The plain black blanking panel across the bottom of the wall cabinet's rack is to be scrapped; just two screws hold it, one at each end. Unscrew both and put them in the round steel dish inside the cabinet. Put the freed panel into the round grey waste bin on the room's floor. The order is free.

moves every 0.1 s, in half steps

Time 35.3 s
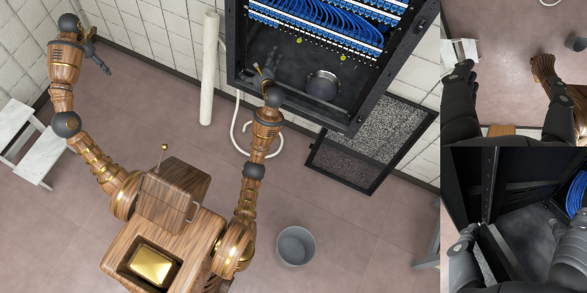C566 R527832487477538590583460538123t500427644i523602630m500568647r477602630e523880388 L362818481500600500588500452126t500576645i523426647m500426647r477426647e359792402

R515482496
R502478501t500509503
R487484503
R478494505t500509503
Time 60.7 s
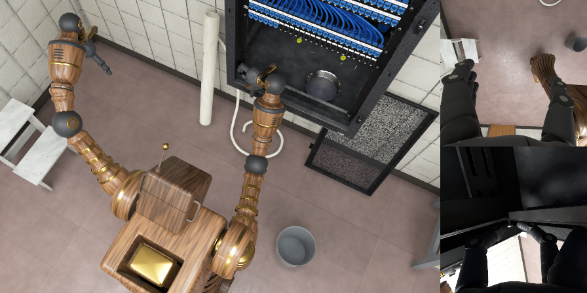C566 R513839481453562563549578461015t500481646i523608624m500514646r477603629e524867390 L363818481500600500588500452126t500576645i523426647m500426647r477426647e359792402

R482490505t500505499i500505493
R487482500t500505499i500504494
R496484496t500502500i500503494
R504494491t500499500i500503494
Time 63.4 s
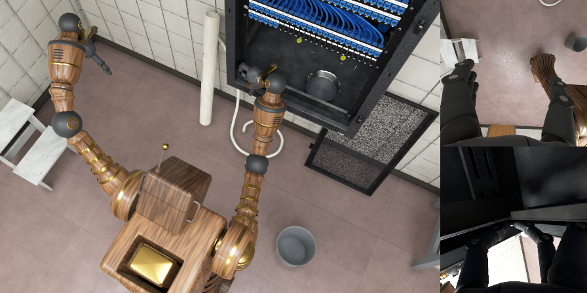C566 R513838481453562563548578459006t500485645i523593637m500509647r477595636e525866390 L363818481500600500588500452126t500576645i523426647m500426647r477426647e359792402

Ri500493504r500493504
Ri500494504r500493504
Rt500510496i500493504m500486493r500493504
R499498497t500511496i500493504m500484493r500493504
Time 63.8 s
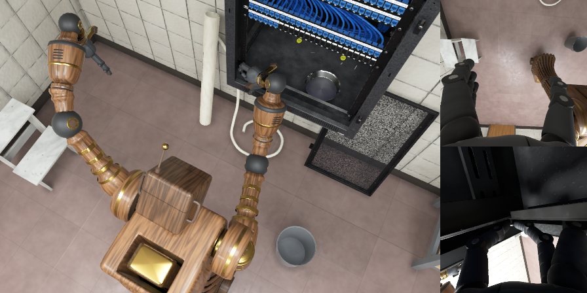C566 R513838481453562563547578459006t500485645i523584642m500508646r477590638e525866390 L363818481500600500588500452126t500576645i523426647m500426647r477426647e359792402

R497498496501498498500i500496502
R497500496503496499500i500497501r500493504
R496500496504494497500i500498501
R498494495504494497500
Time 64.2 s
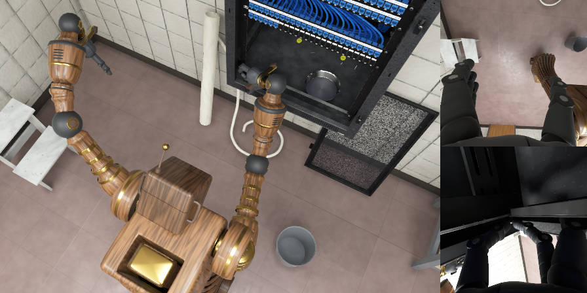C566 R513837479452562562550578461001t500487644i523580644m500505646r477584642e525867390 L363818481500600500588500452126t500576645i523426647m500426647r477426647e359792402

R500488496503494499500i500497501m500487493r500494503
R504478496504496497500i500498501m500487493r500494503
R504466491505500494500t500505498
R504456487504502496500
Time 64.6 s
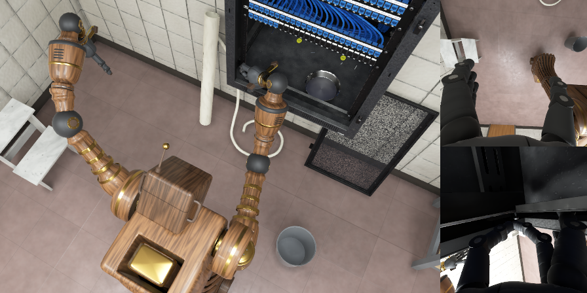C566 R514833478453562563552577463000t500492642i523580645m500504645r477580644e526864390 L363818481500600500588500452126t500576645i523426647m500426647r477426647e359792402

R504454487500502500500i500499500m500488494r500498501
R504452487499502502500t500505498m500487494
R504452487499502502500
R503468490t500497503i500513493m500502502r500513493
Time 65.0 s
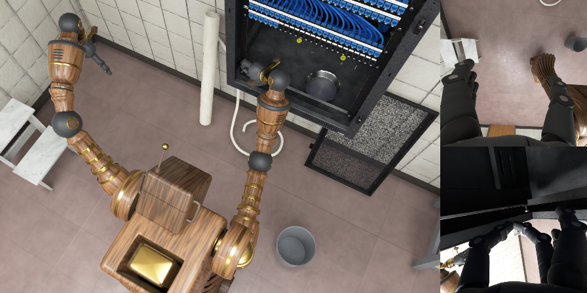C566 R515822475453562563550578462000t500491643i523578645m500504645r477579645e528856389 L363818481500600500588500452126t500576645i523426647m500426647r477426647e359792402

Rt500500502i500525484m500500501r500524484
Rt500501502
Rt500504501
Rt500501500
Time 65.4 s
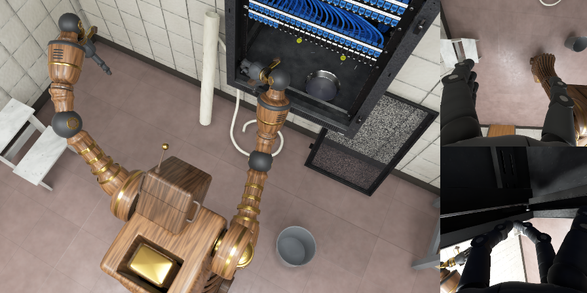C566 R515822475453562563550578462000t500491645i523602630m500506647r477601630e528855389 L363818481500600500588500452126t500576645i523426647m500426647r477426647e359792402

Rt500503498i500499500m500493497r500500501
Rt500503498i500497503
Ri500494505r500496504
R498502504499502502500t500502499m500495498
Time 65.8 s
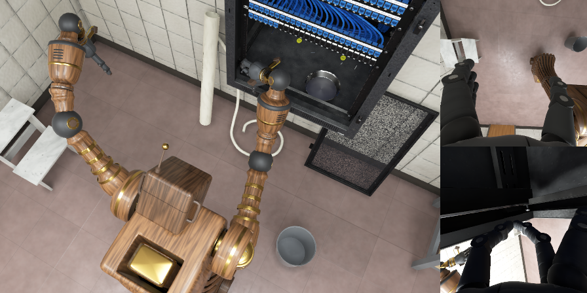C566 R515822475453562563550578462000t500491645i523600631m500505647r477601631e528855389 L363818481500600500588500452126t500576645i523426647m500426647r477426647e359792402

R497514514496504503500t500497500i500498501m500501499r500499501
R499526520496506504500t500491500m500510500r500502498
R498532517t500489500i500508493m500513500r500504497
R496536512i500509492m500512500
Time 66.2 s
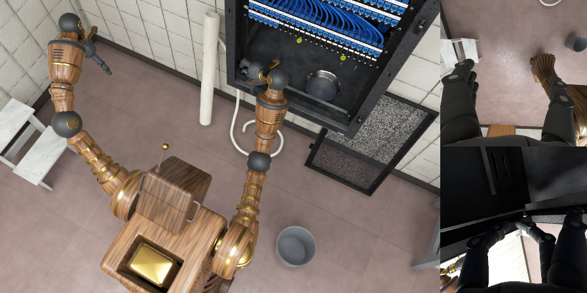C566 R514828479453562563547578459012t500484645i523596635m500514647r477601631e527858390 L363818481500600500588500452126t500576645i523426647m500426647r477426647e359792402

R498540508
R496538507i500507494
R495532506i500504496
R496524504i500504496m500499500
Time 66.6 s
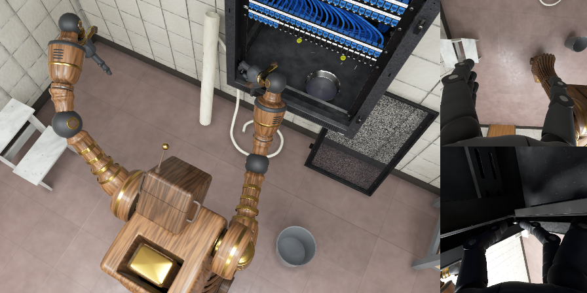C566 R513836481453562563547578459021t500480645i523601631m500519646r477602629e525865390 L363818481500600500588500452126t500576645i523426647m500426647r477426647e359792402

R496514503i500502498m500499500
R496510500t500501500i500502498m500498500
R496504498t500509497i500498501m500487495r500497503
R496500498t500518493i500494505m500474488r500494505
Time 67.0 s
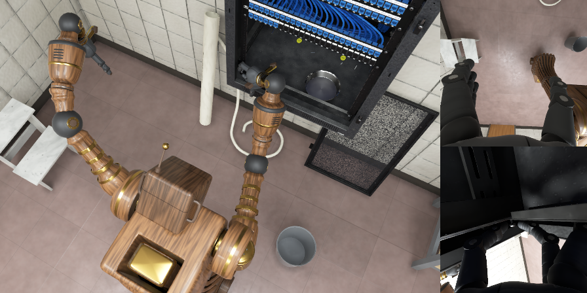C566 R513838481453562563548578459017t500481644i523601631m500516646r477602629e524866390 L363818481500600500588500452126t500576645i523426647m500426647r477426647e359792402

Rt500523489i500494505m500468482r500494505
Rt500519492i500494505m500476488r500494505
Rt500519491i500494505m500475486r500494505
R496500500i500493504m500476487r500494505
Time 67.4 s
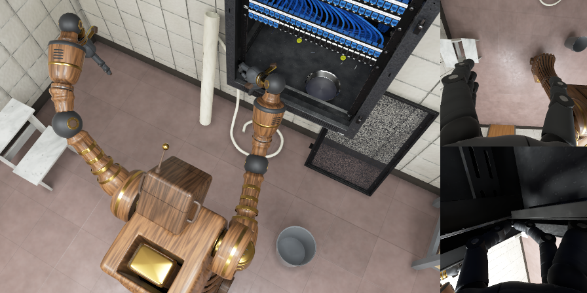C566 R513838481453562563547578459004t500487643i523593637m500508643r477595636e524867390 L363818481500600500588500452126t500576645i523426647m500426647r477426647e359792402

R492498503t500517492i500493504m500477487r500493505
R491496505t500516493i500493504m500479489
R492492503t500514494i500493504m500480490
R497492501t500512495i500493504m500481491
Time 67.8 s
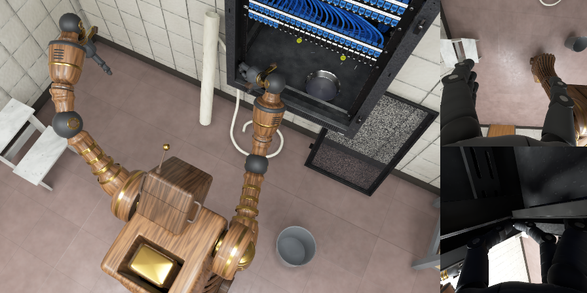C566 R513837481454562563547578458000t500492641i523585642m500508643r477590639e524866390 L363818481499600500588500452126t500576645i523426647m500426647r477426647e359792402

R502506496t500509496i500493504m500482492r500497502
R504516497t500502500i500494503m500487494
R498518504t500500501m500492497
R496510504t500492504i500516490m500509504r500511491
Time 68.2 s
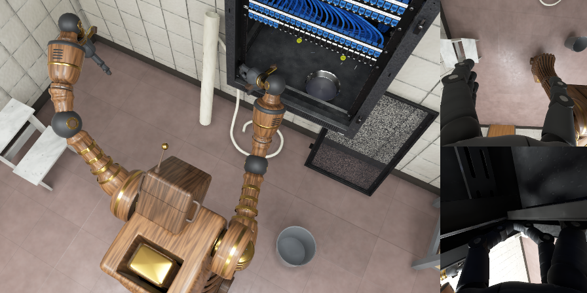C566 R513840481453562563547578459000t500492642i523579645m500506643r477589640e525868390 L362818481500600500588500452126t500576645i523426647m500426647r477426647e359792402

R494508504i500517490r500513490
R491502505i500516490r500513489
R486490506i500511493r500510492
R485480504i500508494r500503497
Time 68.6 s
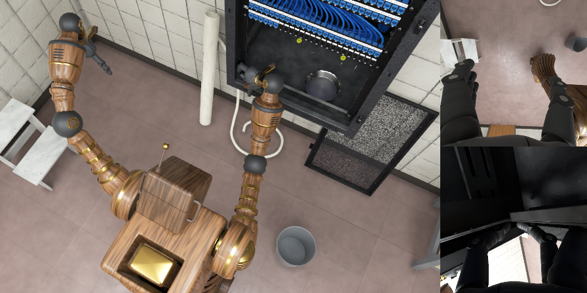C566 R511839482453562563548578459010t500485645i523597634m500514647r477601631e523868390 L363818481500600500588500452126t500576645i523426647m500426647r477426647e359792402

R495480497i500509492r500503497
R503486495i500508492
R506490492t500498501i500509491
R511496492t500499500i500508492
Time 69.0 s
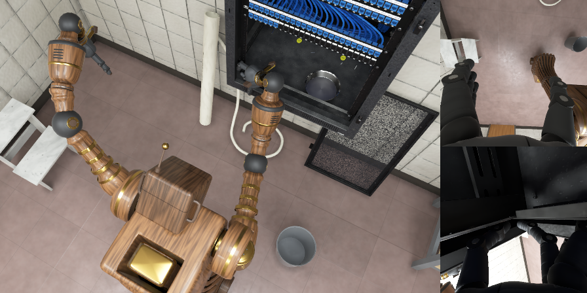C566 R512837482453562563548578459011t500485645i523603628m500514647r477601631e524865390 L363818481500600500588500452126t500576645i523426647m500426647r477426647e359792402

R514508489i500508493
R512516488i500507493
R504514493
R495510497i500504496r500502498
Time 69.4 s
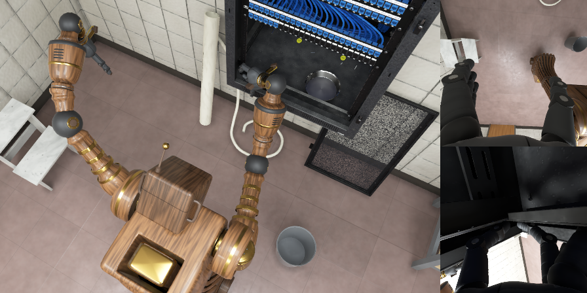C566 R514839481453562563548578460012t500485645i523607624m500514647r477601631e525868390 L363818481500600500588500452126t500576645i523426647m500426647r477426647e359792402

R489508499
R487504500i500501499
R480492504r500503497
R480482504i500497503
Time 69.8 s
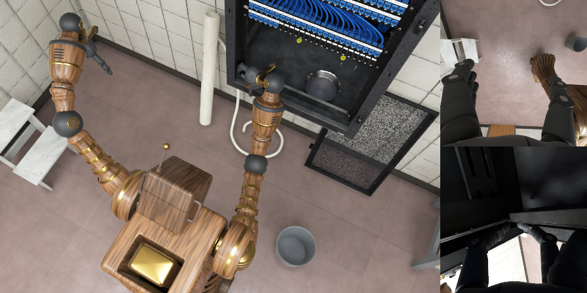C566 R512839482453562562549577460012t500485645i523609623m500514647r477601631e524867390 L363818481499600500588500452126t500576645i523426647m500426647r477426647e359792402

R489482499i500496504
R501490494i500496504
R507498490i500497503r500504496
R509502491i500498502r500503497
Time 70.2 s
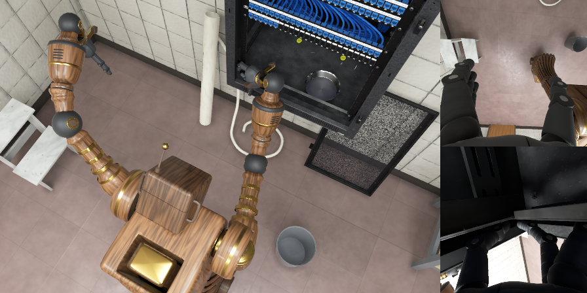C566 R512838482453562563548578460012t500485645i523602629m500514647r477601631e524866390 L363818481500600500588500452126t500576645i523426647m500426647r477426647e359792402

R505502494i500499501
hold
R499500497i500501499
hold
R500498496t500497500i500502498m500503500
R504492496
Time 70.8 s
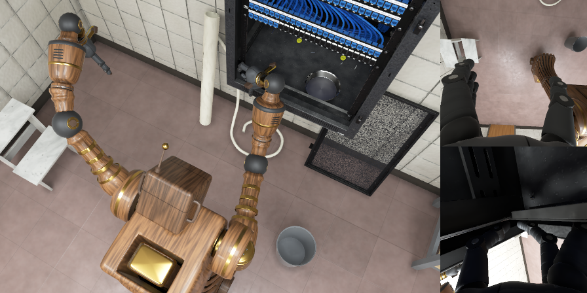C566 R512838481453562563548578459012t500484645i523600631m500514647r477601631e524867390 L363818481500600500588500452126t500576645i523426647m500426647r477426647e359792402

R505482494t500496500i500504497m500503500
R504472491m500502500
R504466488t500497500i500502498m500502500
R504460488i500499500
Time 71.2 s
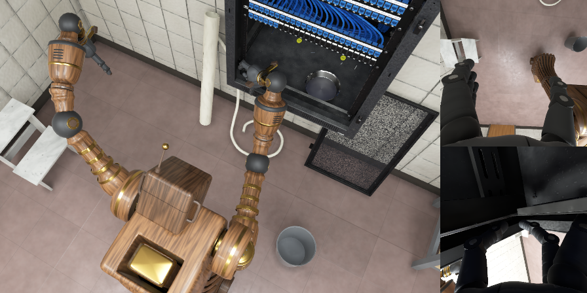C566 R514833480453562563547578459019t500481645i523603629m500517647r477601631e526863390 L363818481500600500588500452126t500576645i523426647m500426647r477426647e359792402

R504454487502500496500t500497500i500499501m500503500
R503446479511498487500i500503497
R506438470518498478500t500496500i500502498m500505500
R513428460525498468500i500502498
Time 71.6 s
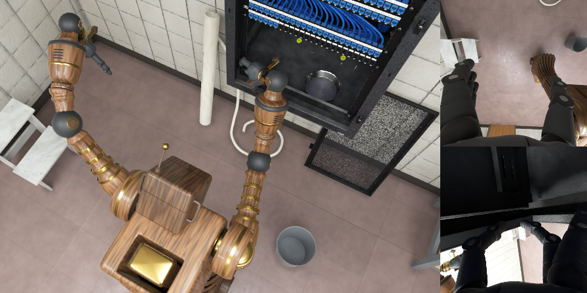C566 R515821476458561567555576465025t500478645i523601630m500520647r477601631e526857390 L363818481500600500588500452126t500576645i523426647m500426647r477426647e359792402

R521424452531496460500t500494500i500502498m500506500
R529428450532496453500
R541440453529498450500t500494500m500506500
R553458461525500450500t500494500m500505500
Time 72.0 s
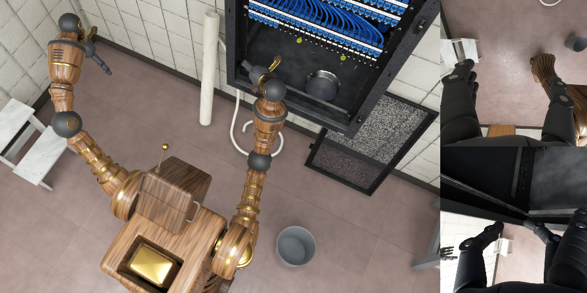C566 R522806465477555581579559483036t500473645i523601631m500526647r477601631e527854389 L363818481500600500588500452126t500576645i523426647m500426647r477426647e359792402

R564478469520502450500t500494500m500506500
R572496480515500447500t500494500m500506500
R577508484509500446500t500494500m500505500
R577512484503500444500t500493500m500506500
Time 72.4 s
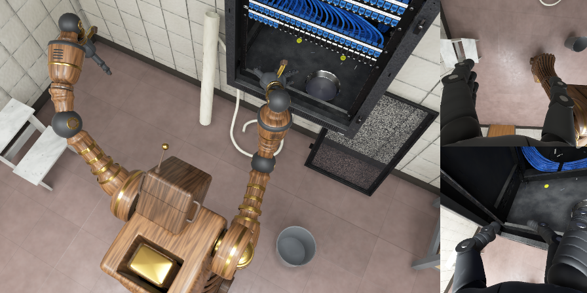C566 R538804460498549587596524488049t500466645i523601631m500533647r477601631e532857388 L363818481500600500588500452126t500576645i523426647m500426647r477426647e359792402

R573512483500498442500t500494500m500505500
R568510480497498443500t500493500m500507500
R565510476494498444500
R564512474492500445500t500493500m500507500
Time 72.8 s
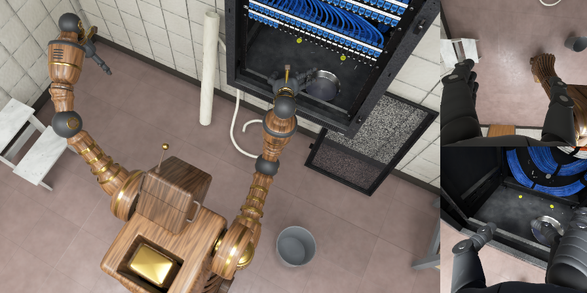C566 R554806456518547586598481490062t500460645i523601631m500539647r477601631e536862387 L363818481500600500588500452126t500576645i523426647m500426647r477426647e359792402

R563512471489500445500
R560512469485500448500t500492500m500507500
R559512467483502449500t500494500
R556512463480504450500t500492500m500507500
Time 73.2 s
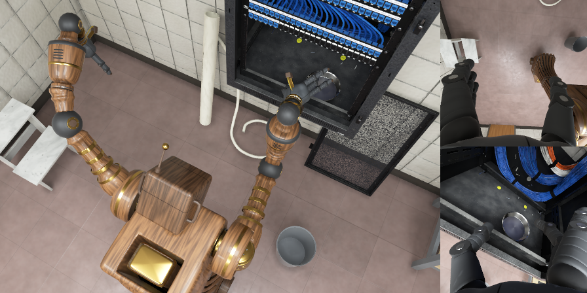C566 R569809449537545582582443494075t500453645i523601631m500546647r477601631e539867386 L363818481500600500588500452126t500576645i523426647m500426647r477426647e359792402

R554514462477502451500
R552512459475502452500t500493500m500507500
R551512456474504454500
R549512455471504455500t500493500m500507500
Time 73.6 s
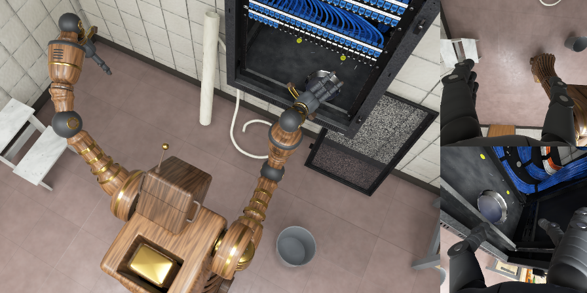C566 R581812440555542573555417506089t500446645i523601631m500553647r477601631e541872384 L363818481500600500588500452126t500576645i523426647m500426647r477426647e359792402

R549514459466502456500t500495500m500504500
R550520467462502459500t500492500m500507500
R553530475458502459500t500495500m500504500
R555538483452502461500t500492500m500508500
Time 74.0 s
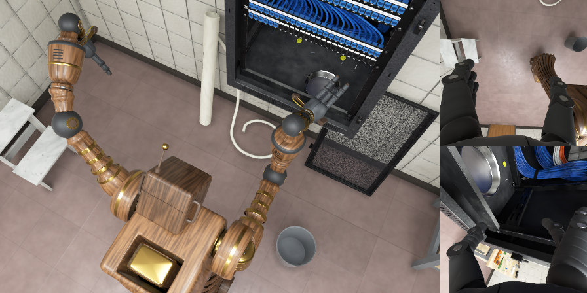C566 R593817432569540560526409531102t500440645i523601631m500559647r477601631e544877382 L363818481500600500588500452126t500576645i523426647m500426647r477426647e359792402

R556542490450502466500t500495500m500504500
R552544494452500472500t500492500m500507500
R546540502460500478500t500496500m500504500
R536524518476500486500t500496500m500504500
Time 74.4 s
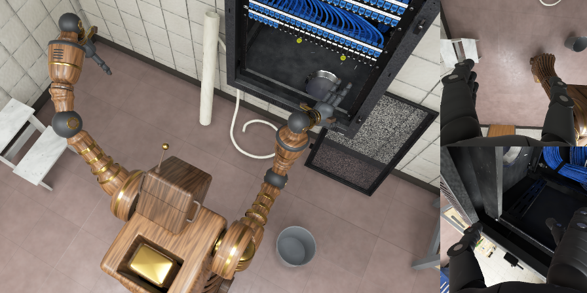C566 R604826431578543545507422562116t500432645i523601631m500567647r477601631e545882380 L363818481500600500588500452126t500576645i523426647m500426647r477426647e359792402

R523508525489500495500
R511502514
hold
hold
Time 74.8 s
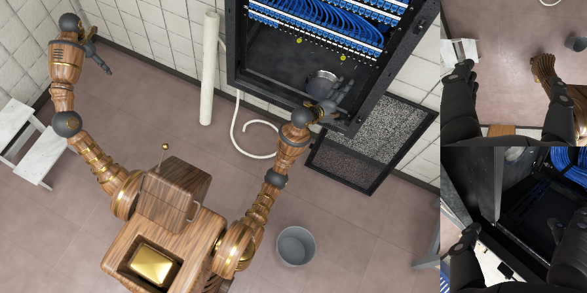C566 R608828434579543543505425566120t500430645i523601630m500568647r477601631e546881380 L363818481500600500588500452126t500576645i523426647m500426647r477426647e359792402

R510498516
R522498533
R524494532
R521492521
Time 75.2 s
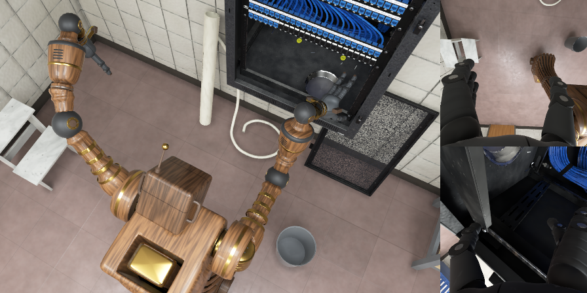C566 R611827439579543543505425566120t500430645i523601630m500568647r477601631e546878380 L363818481500600500588500452126t500576645i523426647m500426647r477426647e359792402

R519488512
R522490509
R525490508t500508503
R527488504t500512504
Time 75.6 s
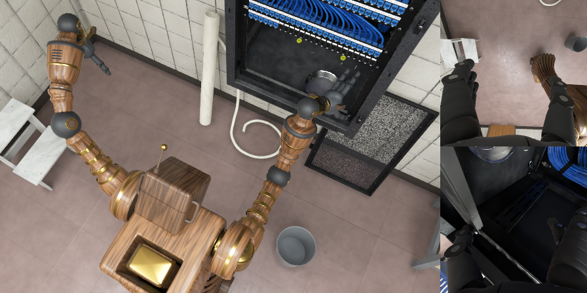C566 R613825442579544542507425566126t500420641i523601630m500568647r477601631e548874380 L362818481500600500588500452126t500576645i523426647m500426647r477426647e359792402

R525490499t500517506
R524490496t500521507
Rt500525508
Rt500528509
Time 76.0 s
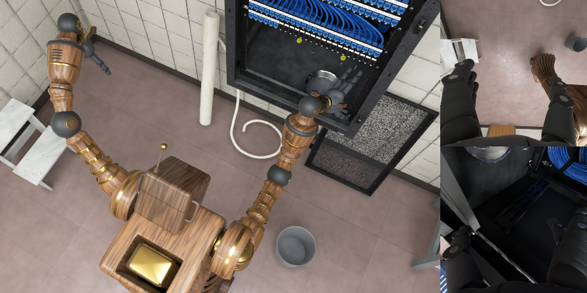C566 R614825442579546542510424565126t500416639i523601630m500568647r477601631e548872380 L362818481500600500588500452126t500576645i523426647m500426647r477426647e359792402

Rt500531510
R520492496t500533510
Rt500536510
R521492497t500538509
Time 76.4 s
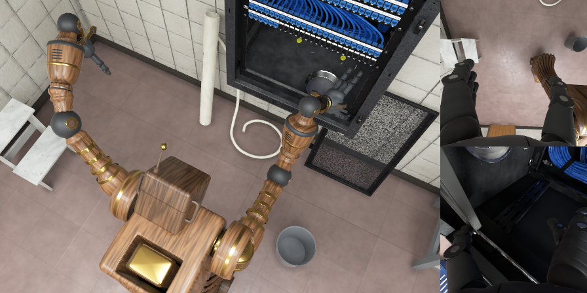C566 R614825442579546541511424565126t500419640i523601630m500568647r477601631e548872380 L362818481500600500588500452126t500576645i523426647m500426647r477426647e359792402

R523494498t500540509
R526494497t500542509
Rt500543508
R527492500t500544508
R529494501t500544507
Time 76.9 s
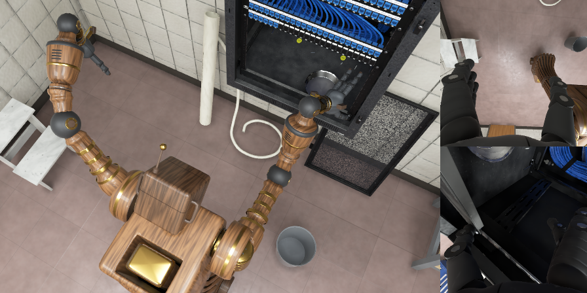C566 R614826441578547541511425565126t500422642i523601630m500568647r477601631e549873380 L362818481500600500588500452126t500576645i523426647m500426647r477426647e359792402

R530494499
hold
R532494503t500543506
R533494501
R533494501
